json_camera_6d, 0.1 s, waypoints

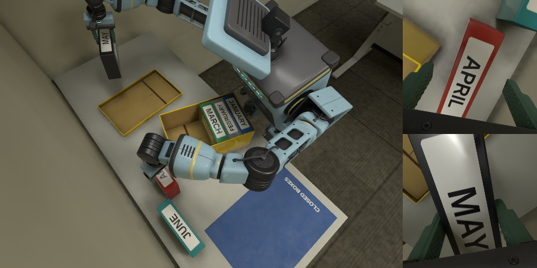R -430 -423 1003, -11 48 87, -96 18 -22, 59. L -146 137 835, -1 46 89, -69 64 -34, 89. Base. Camera 1022, 1 -46 -89
{"right": {"position": [-0.430, -0.423, 1.003], "rotation": [0.261, 0.860, -0.439, -0.959, 0.179, -0.221], "gripper": 0.059}, "left": {"position": [-0.146, 0.137, 0.835], "rotation": [0.723, 0.616, -0.312, -0.691, 0.638, -0.340], "gripper": 0.089}, "base": [0.000, 0.000, 0.000]}

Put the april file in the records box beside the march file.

{"right": {"position": [-0.431, -0.423, 1.003], "rotation": [0.254, 0.859, -0.445, -0.960, 0.169, -0.222], "gripper": 0.045}, "left": {"position": [-0.146, 0.137, 0.835], "rotation": [0.720, 0.620, -0.312, -0.694, 0.635, -0.338], "gripper": 0.089}, "base": [0.002, 0.031, -0.099]}
